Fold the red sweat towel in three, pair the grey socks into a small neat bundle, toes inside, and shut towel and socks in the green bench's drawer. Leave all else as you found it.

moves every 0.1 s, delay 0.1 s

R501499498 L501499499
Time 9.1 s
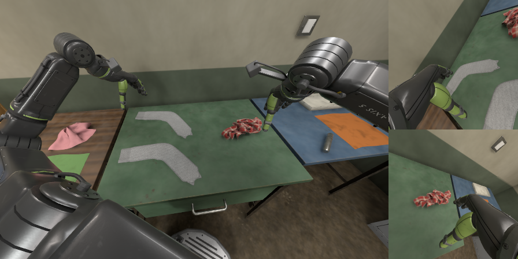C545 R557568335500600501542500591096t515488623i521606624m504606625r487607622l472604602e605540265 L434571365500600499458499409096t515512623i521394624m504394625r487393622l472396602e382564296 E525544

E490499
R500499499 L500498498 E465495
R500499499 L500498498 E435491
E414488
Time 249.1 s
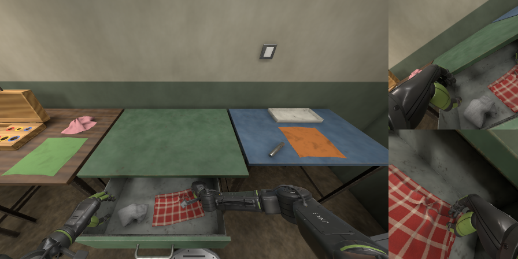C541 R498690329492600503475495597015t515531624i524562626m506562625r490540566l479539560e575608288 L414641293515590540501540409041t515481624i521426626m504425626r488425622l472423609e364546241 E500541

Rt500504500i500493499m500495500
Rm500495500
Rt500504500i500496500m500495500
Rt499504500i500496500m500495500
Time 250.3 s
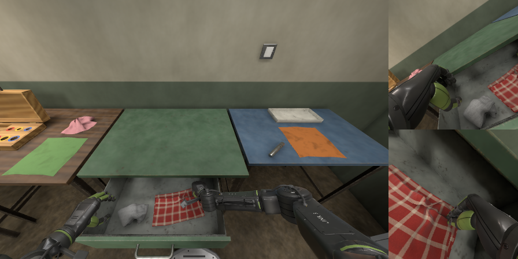C541 R498690329492600503475495597000t515540626i524548625m507550627r490540566l479539560e575608288 L414641293515590540501540409041t515481624i521426626m504425626r488425622l472423609e364546241 E500541

Rt501517493i498493497m498490495r500500497
R501498499r500500497l501501497
R501495499r500500497
R502492499r500500497l500500498
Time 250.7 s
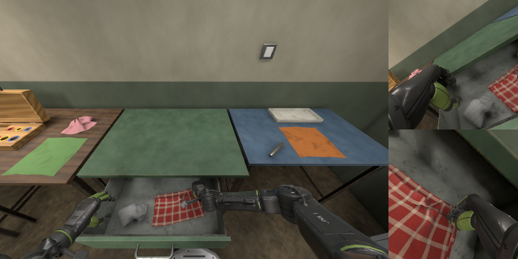C541 R498690329492600503475495597000t515544624i524549625m504547625r490540562l479540556e575608288 L414641293515590540501540409041t515481624i521426626m504425626r488425622l472423609e364546241 E500541

R503491500t502514495r500500497l500500498
R502493500500499501500m501493496l500500498
Rr500501497l500501498
Rl500501498
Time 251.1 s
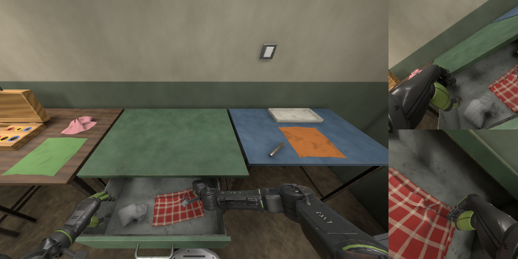C541 R498687329491600503475495597000t515544624i524549625m505547625r490540559l479540553e577607288 L414641293515590540501540409041t515481624i521426626m504425626r488425622l472423609e364546241 E500541

hold
Rt499500500i499502500m500504500r499502500l500501500
Rr500500504l501499503
Rt500501499r500499506l501499505
Rt500503498i500498499m500500499l501498505
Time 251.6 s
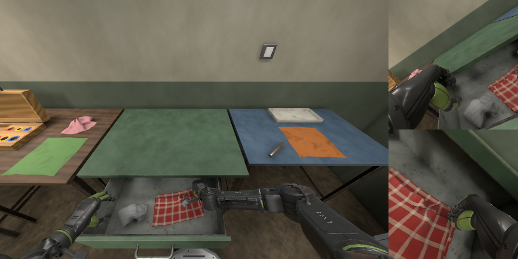C541 R498687329491600503475495597000t516543625i524551626m506550625r490542558l478541553e577607288 L414641293515590540501540409041t515481624i521426625m504425626r488425622l472423609e364546241 E500541

Rt500503498l500499502
Rt500504498m499499499r500501500
R499497499500498499500t500502499i499499500m499500500l500501499
R496494498500494499500t500495501i501505501m500506501r500500501l500500501
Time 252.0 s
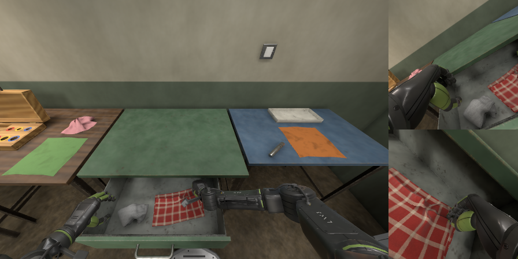C541 R498687329491600503474495597000t516544623i525551625m506550625r490541563l479539557e577607288 L414641293515590540501540409041t515481624i521426626m504425626r488425622l472423609e364546241 E500541

R493491498500489498500t500486501i501512501m501514501r500500502l500500502
R491489497500484497500t500484501i500513500m501515501r500499503l500499503
R488489497500482497500t500488500i499510499r500500502l500500502
R487493498501481497500t499495500m500504500e493485515
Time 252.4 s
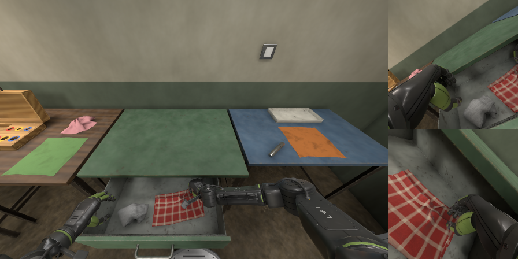C541 R495684328495600502457496590018t515530624i525563626m506564626r490540565l478539559e577603291 L414641293515590540501540409041t515481624i521426626m504425626r488425622l472423609e364546241 E500541

R487497498501481498500i499502500r500500501e491485515
R488499499501481498500e489487513
R487500498501481498500e488488512
R487500498502481498500e485487513
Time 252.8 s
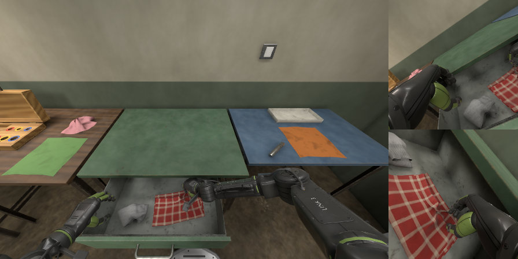C541 R489683327498600502433497574024t515527624i524566626m506566626r490540566l478539560e573598297 L414641293515590540501540409041t515481624i521426626m504425626r488425622l472423609e364546241 E500541

R488501498501483499500
R491503499501486499500
R494508499501491499500
R497512499
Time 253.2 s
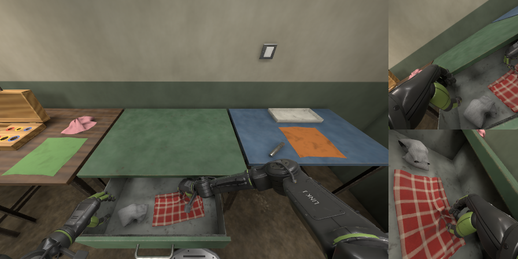C541 R484685327500600504418498557024t515527624i524566626m506566626r490540566l478539560e567593302 L414641293515590540501540409041t515481624i521426625m504425626r488425622l472423609e364546241 E500541

R499513499500499500500
R500511499
R500507499
hold
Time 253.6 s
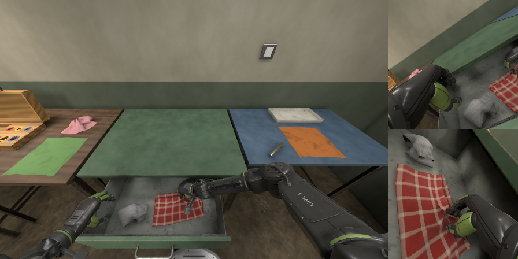C541 R483690327500600504417498555024t515527624i524566626m506566626r490540566l478539560e564596301 L414641293515590540501540409041t515481624i521426626m504425626r488425622l472423609e364546241 E500541

hold
R501499499
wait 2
R500500500t500505500i500495500m500494500
hold
R499500500t500505500i500494500m500494500
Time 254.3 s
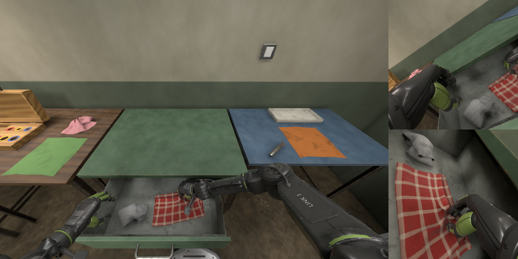C541 R483691327500600504417498555019t515530624i524564626m506563626r490540566l478539560e563596300 L414641293515590540501540409041t515481624i521426626m504425626r488425622l472423609e364546241 E500541

R499500501t500505500i500494500m500494500
R498500501t500504500i500494500m500494500
R498500501t500505500i500494500m500494500
Rt500505500i500494500m500494499
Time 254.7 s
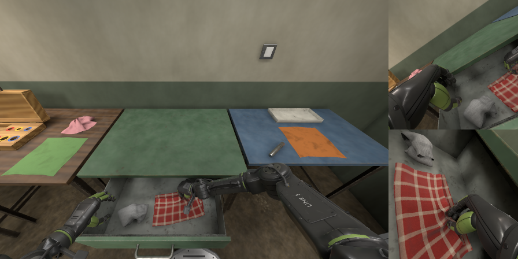C541 R483691327500600504417498555006t515535625i524556626m506556626r490540566l478539560e562596300 L414641293515590540501540409041t515481624i521426626m504425626r488425622l472423609e364546241 E500541

R499499500t500505499i500493499m500493499
Rt500506499i500493498m500494499
Rt500506500m500495500
Rt500502499i499498499m500499499
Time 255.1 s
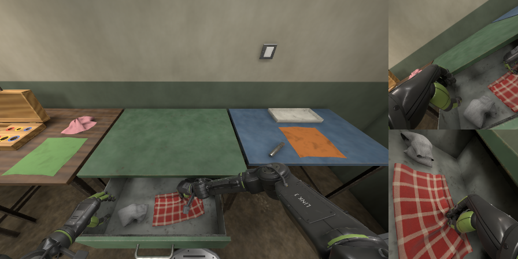C541 R482691328500600504417498555000t515538625i525551625m506550626r490540566l478539560e562596300 L414641293515590540501540409041t515481624i521426626m504425626r488425622l472423609e364546241 E500541

R501498500t501509497i498496499m499496498r500500499l501500499
R502495501t502514495i497493498m499493497r500500497l501500497
R504492501t502517494i497491497m499492496
R504490501r500500497l501500497
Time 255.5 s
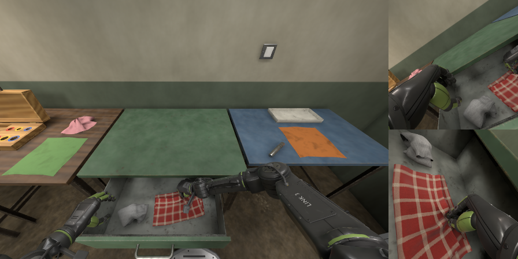C541 R482690328500600504417498555000t515542624i524549625m506547625r490540564l479539558e562596301 L414641293515590540501540409041t515481624i521426626m504425626r488425622l472423609e364546241 E500541

R504490502r500500497l501500498
Rl500500498
R502498500r500500497l500500498
Rl500500498
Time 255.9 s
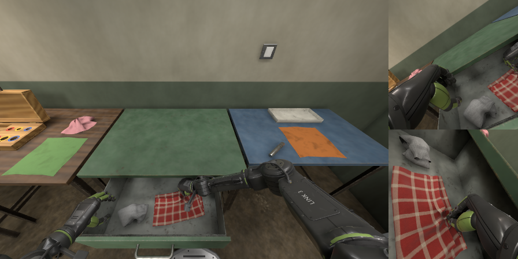C541 R483687329500600504417498555000t515542624i523548625m505547625r491540560l479539555e564593302 L414641293515590540501540409041t515481624i521426626m504425626r488425622l472423609e364546241 E500541

Rr499500497l500501498
Rl500501498
Rr500501498
Rl500501499
Rr500501499l500501499
Rr499501499l500501499
Rr499501499
Rr500502499
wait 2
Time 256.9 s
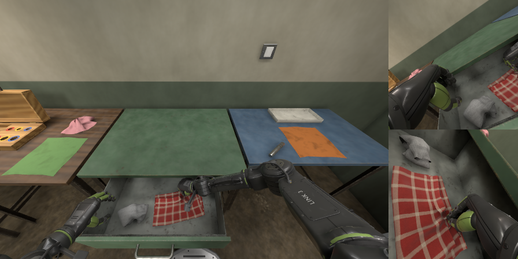C541 R483687329500600504417498555000t515542624i523548625m505547625r490543556l478542551e564593302 L414641293515590540501540409041t515481624i521426625m504425626r488425622l472423609e364546241 E500541

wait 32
R502498500499504501500
R503497501498509502500
R504496502498514502500e506507495
R505496502498517502500
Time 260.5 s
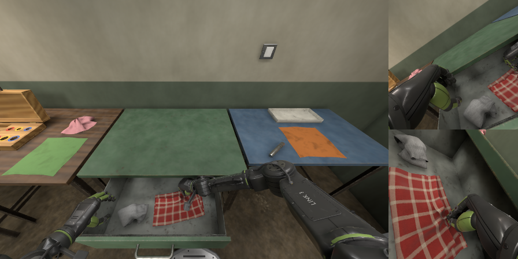C541 R484687329499600502420498560000t515542624i523548625m505547625r490543556l478542551e565595301 L414641293515590540501540409041t515481624i521426626m504425626r488425622l472423609e364546241 E500541

R506496503497518502500
R506497502497517502500
R505497503497517502500t501507498i499498499m500500499r499501499l500501499
R505497503496517502500t500501499i500501500m500503500r500500501l500500501
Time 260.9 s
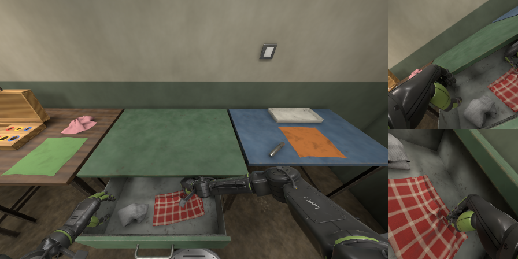C541 R486685330496600499438499579000t515542624i523548625m505546625r490543556l478542551e568598298 L414640293515590540501540409041t515481624i521426626m504425626r488425622l472423609e364546241 E500541

R505497503495517502500r500499503l501499503
R506498503494517502500t500502499r500498504l501498504e499503497
R506499503494517503500t500503499r500499503e499503498
R505498503495517503500e499504498
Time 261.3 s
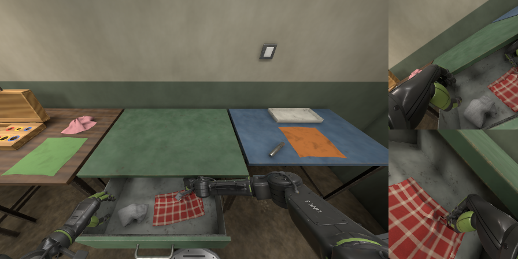C541 R488685332492599492460504592000t515541624i523548625m505549625r490542559l479541553e569601296 L414641293515590540501540409041t515481624i521426626m504425626r488425622l472423609e364546241 E500541

R504498502495514502500
R503498502496511501500i501501500m500499500
R502499501498506501500
hold
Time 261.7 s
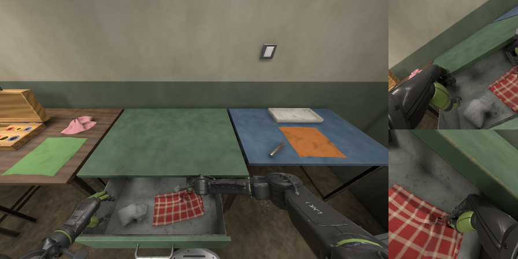C541 R489684333487598488480510598000t514541624i523548625m505549625r490542560l479540554e568602295 L414640293515590540501540409041t515481624i521426625m504425626r488425622l472423609e364546241 E500541

Ri500502500
hold
R500499498501500500500t500502499i501505501
R497498495503502500500t500495500i503510502m501507501r500499502l500500501
R493496491506505500500t499482501i503521502m501518501r500500502l500500503
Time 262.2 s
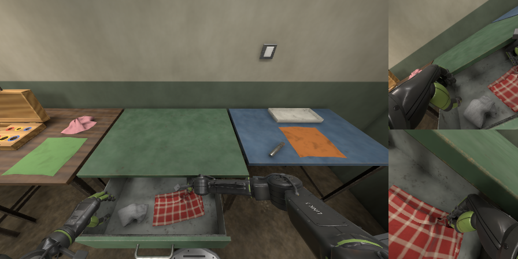C541 R489684333486598488482510598000t515541624i523548625m505549625r490542560l479540554e568603295 L414640293515590540501540409041t515481624i521426626m504425626r488425622l472423609e364546241 E500541

R490495488508506499500t499475501i501526501m501529502r500500502l500500503
R488495486510507499500t500479500i500521499m500522500r500500502
R482498485510507500500i499513498r500500502l500500502
R478503483509507501500t501496500i499506499r500500502
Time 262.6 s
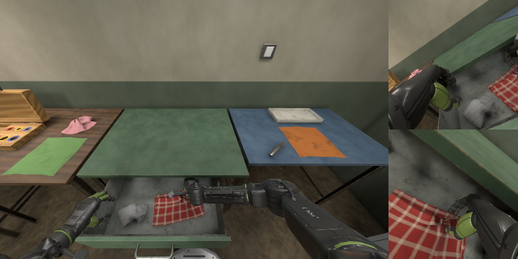C541 R485683329486599500490499599041t514518625i525573627m507575627r490541563l478540557e566608291 L414640293515590540501540409041t515481624i521426626m504425626r488425622l472423609e364546241 E500541

R480508485507506500500r500500502e474514489
R485511489505504500500l501499501
R492512496503502500500t500501500i499499500r500499501
R499512500r500499501
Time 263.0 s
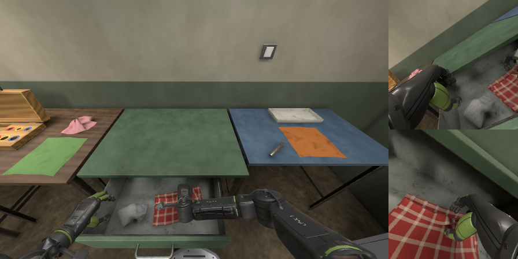C541 R477686324486598511499488599049t515514624i524579626m506578626r490541565l478540559e556614286 L414641294515590540501540409041t515481624i521426626m504425626r488425622l472423609e365546241 E500541

R502508505
R502503508
R501498510
R501495509
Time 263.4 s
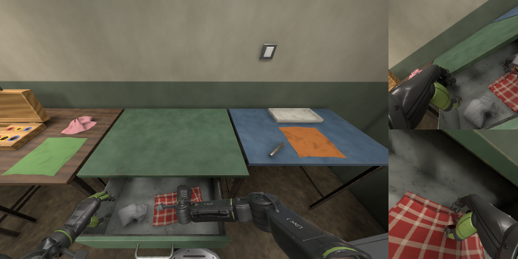C541 R476690325486598512499488599048t515515624i524578626m506578626r490540566l479539560e554615285 L414640293515590540501540409041t515481624i521426626m504425626r488425622l472423609e364546241 E500541

R501493508
R501492508
R501492510
R501493512
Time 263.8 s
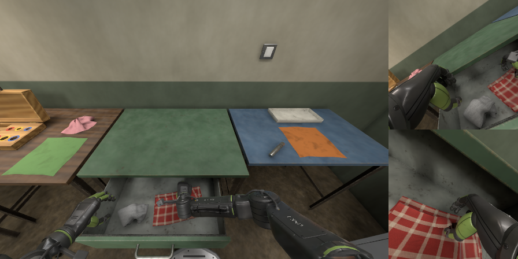C541 R476688329486598512499488599048t515515624i524578626m506578626r490540566l479539560e554614287 L414641293515590540501540409041t515481624i521426626m504425626r488425622l472423609e364546241 E500541

R502495513e497493507
R501497514
R502500515
R503503516
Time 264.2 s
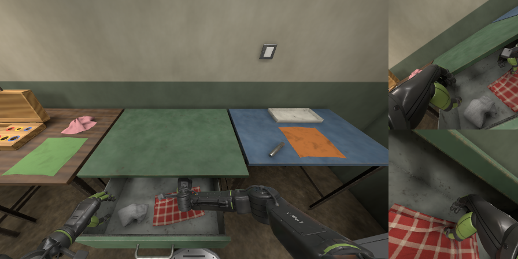C541 R477686335486598512499488599048t515515624i524578626m506578626r490540566l479539560e553612289 L414641293515590540501540409041t515481624i521426626m504425626r488425622l472423609e364546241 E500541

R503503514
R503503511
R502501506
hold
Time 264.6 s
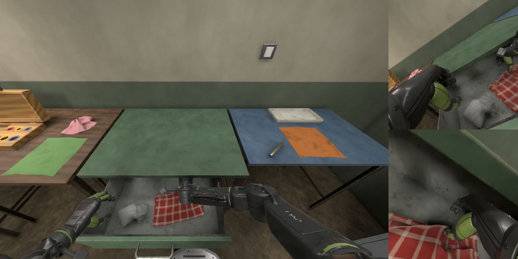C541 R478688341486598512499488599048t515515624i524578626m506578626r490540566l479539560e552611290 L414641293515590540501540409041t515481624i521426626m504425626r488425622l472423609e364546241 E500541

hold
hold
hold
hold
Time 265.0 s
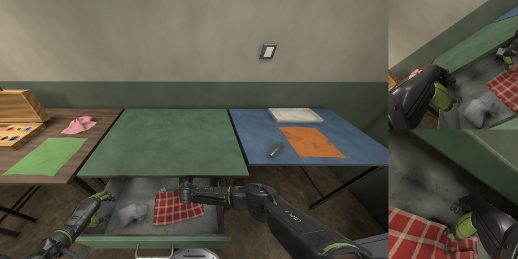C541 R478688342486598512499488599048t515515624i524578626m506578626r490540566l479539560e551611290 L414641293515590540501540409041t515481624i521426626m504425626r488425622l472423609e364546241 E500541

R501500499
hold
hold
hold
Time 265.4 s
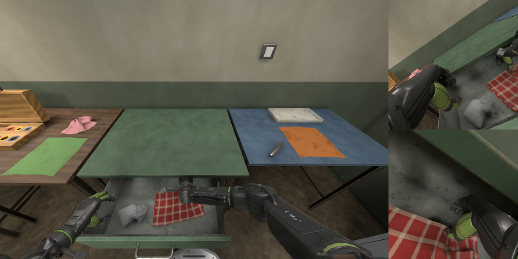C541 R478688342486598512499488599048t515515624i524578626m506578626r490540566l479539560e551611290 L414641293515590540501540409041t515481624i521426626m504425626r488425622l472423609e364546241 E500541

hold
R502495496 L507501504498500500500
R503492494500500501500 L515503509495500500500
R507490491499500501500 L525505516492500499500
R511490488497500501500e518495504 L532507521490500499500
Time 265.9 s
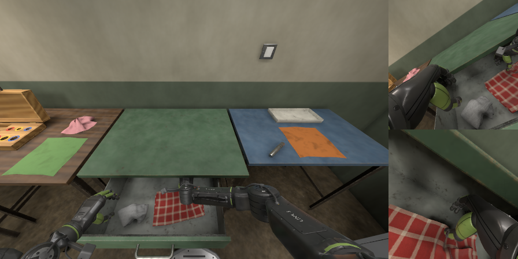C541 R478686340486598512499488599048t515515624i524578626m506578626r490540566l479539560e553611290 L418642296515592535501536407041t515481624i521426626m504425626r488425622l472423609e364549239 E500541

R516491485494500502500 L534511522489500499500
R521493482492499502500 L536518522489500499500e513577483
R523495481490499502500 L536525521489500499500e521576499
R521498482490500502500 L536530519489501500500
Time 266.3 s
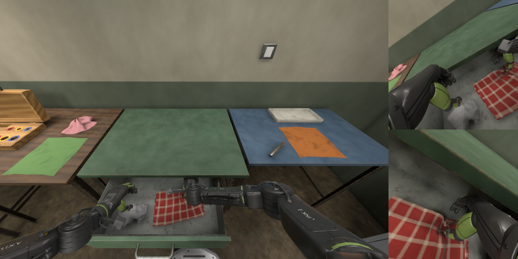C541 R486683333484599503499497600048t515515624i524578626m506578626r490540566l479539560e563609291 L432649306517596520502520402041t515481624i521426626m504425626r488425622l472423609e366574230 E500541

R516503485491500501500 L532534516491501500500
R511508488492500500500 L527536514493501500500
R506508493495500500500 L521538511495500501500
R502507497 L517539509
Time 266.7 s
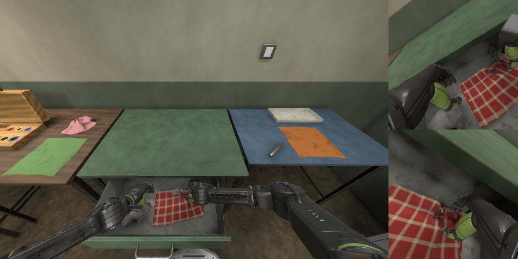C541 R491685327482598490499510600048t515515624i524578626m506578626r490540566l479539560e570608290 L444665312517598507501507400041t515481624i521426626m504425626r488425622l472423609e377600236 E500541

R501505499 L514540507500500500500
L512538506500500500500
R501499499 L510534505e518517505
L507529505500500500500e514513505
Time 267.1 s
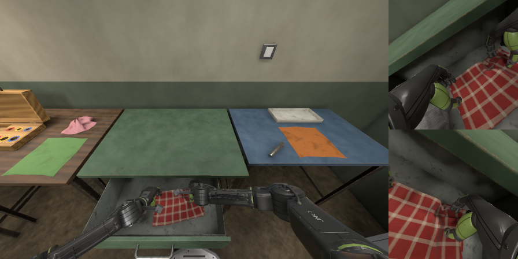C541 R492687327482598490499510599048t515515624i524578626m506578626r490540566l479539560e570609289 L450682316517598506501506400041t515481624i521426626m504425626r488425622l472423609e388612238 E500541

L504521503
L502514501
L501507500
hold
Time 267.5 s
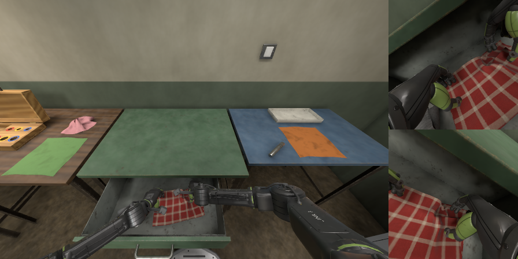C541 R492687327482598490499510599048t515515624i524578626m506578626r490540566l479539560e570608289 L452690317517598505501505400041t515481624i521426626m504425626r488425622l472423609e393616239 E500541

hold
hold
R500503500 L500501499
R500508499 L500504499
R500509499 L501505500
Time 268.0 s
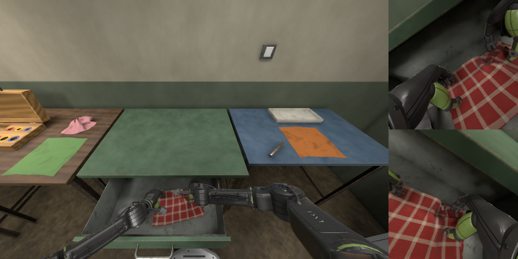C541 R491688327482598490499510599048t515515624i524578626m506578626r490540566l479539560e570609289 L452691317517598506501505400041t515481624i521426626m504425626r488425622l472423609e393616239 E500541

R501506499 L501504500
R501504499 L500503500
R500503499 L500503499t500499501
R500504499
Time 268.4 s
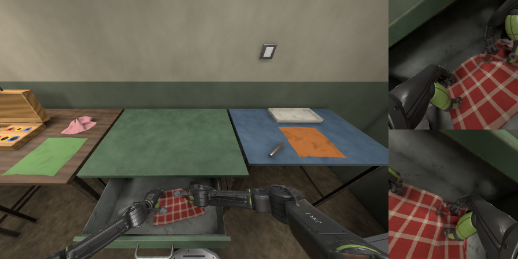C541 R491691327482598490499510599048t515515624i524578626m506578625r490540566l479539560e569610288 L452692317517598506501506400041t515482624i521426626m504426625r488425622l472423609e394617240 E500541

Rm500501500
hold
Rm500502501
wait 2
Rm500503502 Lt500499500m501500500
Lm501500499
R501501499 L500503499
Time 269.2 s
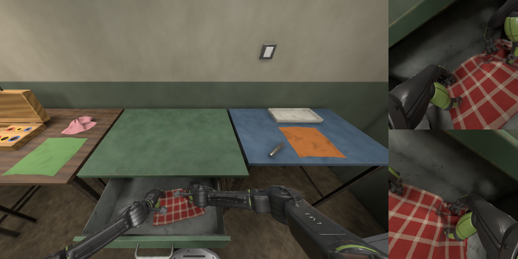C541 R491691327482598491499509600047t515515624i524578626m506577624r490540566l479539560e568610288 L452692318517598505501505400040t515481625i521426626m504426626r488425622l472423609e394617240 E500541

R501501499
R502501499m500503502 Lm499500501
R505501500m500504502
R508501502
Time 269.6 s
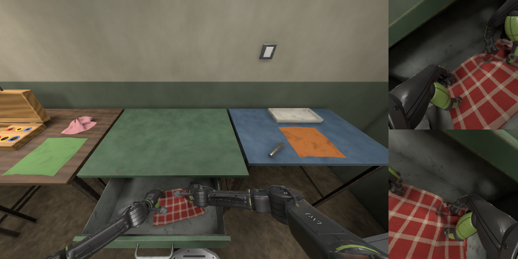C541 R491691327482598490499509600048t515515624i524578626m506578625r490540566l479539560e568610288 L452692317517598505501505400040t515481625i521426626m505426625r488425622l472423609e394617240 E500541

R511501503
R511501503
R512501503 Lt499499500
R512501503
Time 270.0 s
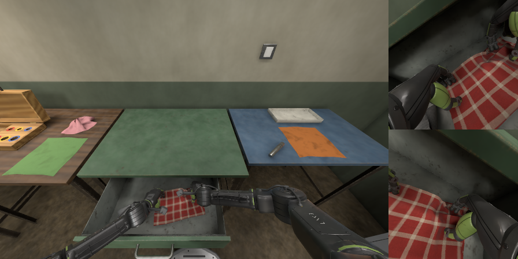C541 R494691328482598490499510600048t515515624i524578626m507578626r490540566l479539560e571610288 L452692318517598505501505400040t516481625i521426626m504426626r488425622l472423609e394617240 E500541

R511501503 Lt499499499
R510501503 L500502499
Rm499503500
R504501500 L500502499t498501500m500500499
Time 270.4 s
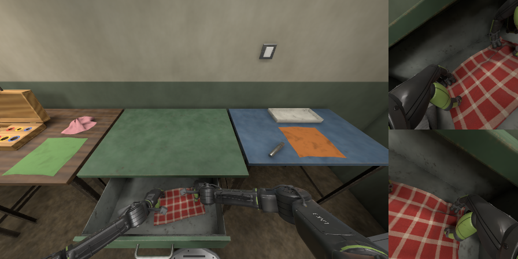C541 R498691329482598490499510600048t515515624i524578626m507578626r490540566l479539560e574609288 L452692317517598505501505400039t516479624i521426626m504426626r488425622l472423609e394617240 E500541

L500503498
hold
Lt498502501
hold
R502500500m499502501 L500502499m500500501
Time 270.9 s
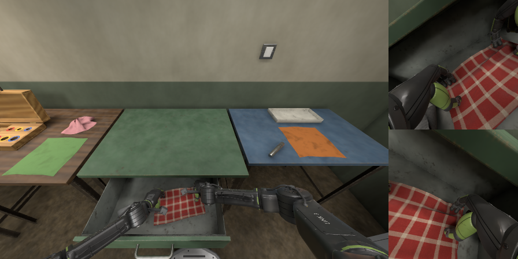C541 R499691330482598490499510600049t515515624i524578626m506579625r490540566l479539560e574609288 L452693317517598506501506400039t515479624i521426626m504426625r488425622l472423609e394617240 E500541

R502495500 L500498499t498503501
R502489499 L499492498
R502481493m499500500 L498481497
R502474485501500499500m501498499 L496472495t501500500
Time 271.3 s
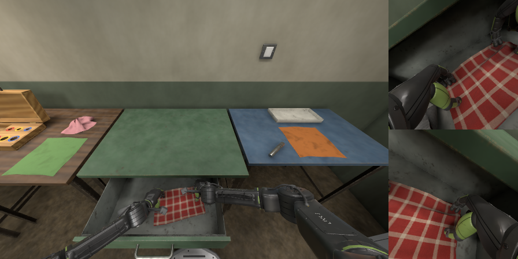C541 R499689329482598490499510599049t515515624i524578626m505581626r490540566l479539560e575608288 L452691317517598505501505400041t514482625i521426625m504426626r488425622l472423609e394617239 E500541

R504473474501500498500e514494499 L494468492t501499500
R506474465502500497500e515495497 L491467489
R507470466502500498500m500499500 L488464488501500500500
R507464474502500499500 L485461488503500500500
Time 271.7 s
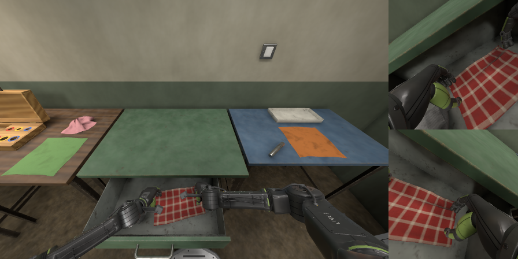C541 R501678319485599492499508600048t515515624i524578626m506579625r490540566l479539560e581606287 L449679314517598506501506400041t514482625i521426625m504426626r488425622l472423609e386610237 E500541

R508456484503500500500 L484457488505501500500
R508450491503500501500e515484504 L482454488506500500500e472461491
R510449494502500502500e516479507 L481455486507500500500
R513452496 L479459484508500500500
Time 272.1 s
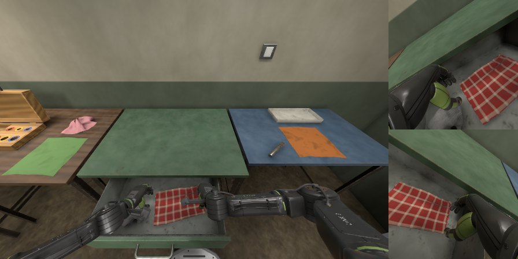C541 R504660312485599496500504600048t515515624i524578626m506578625r490540566l479539560e588602287 L442661310517598512501512401041t514481625i521426626m504426626r488425622l472423609e376597233 E500541

R521460499496500500500 L478470478511500501500
R529467502491500499500 L477480472514499502500
R533471503488500499500 L478486468515499502500
R533473503487500499500 L478488468516500502500
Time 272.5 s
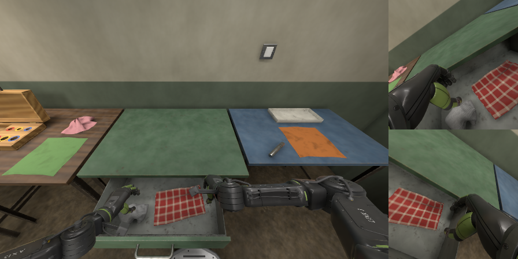C541 R512643311484598491500509600048t515515624i524578626m506578625r490540566l479539560e598591287 L432647301515595528501528404041t514481625i521426626m504426626r488425622l472423609e366576227 E500541

R530476503488500499500e523470494 L481490470515500501500
R524481503491500499500 L484493476512500500500
R516488502494500500500 L488495484508500500500
R508494500497500500500
